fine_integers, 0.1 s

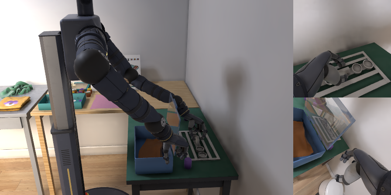R 355 -420 152, -1 0 -100, 92 39 -1, 48, tips 15 15 124, 24 78 125, 6 79 125, -10 40 66, -21 39 60. L 573 -119 43, -7 -49 -87, -99 13 0, 29, tips 15 -24 124, 24 -69 125, 6 -69 125, -10 -40 66, -21 -39 60. Base. Camera 103 -1249 765, 16 91 -38, 98 -18 -1
35480,-42004,15195,-17349,-26114,80,4844,1492,1478,12450,2362,7788,12484,602,7856,12514,-1000,4009,6626,-2103,3926,5963,57317,-11886,4287,17851,-20351,4716,2938,1527,-2444,12403,2367,-6850,12530,613,-6914,12499,-977,-4008,6612,-2142,-3926,5984,0,0,0

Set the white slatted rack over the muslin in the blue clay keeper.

35473,-41995,15165,-17350,-26109,70,4786,1450,1465,12418,2361,7792,12482,600,7861,12510,-1005,4000,6617,-2154,3945,5907,57275,-11890,3059,17849,-20356,4717,2262,1527,-2740,12404,2368,-6342,12531,613,-6504,12500,-982,-4046,6584,-2123,-3936,5985,1,1,0
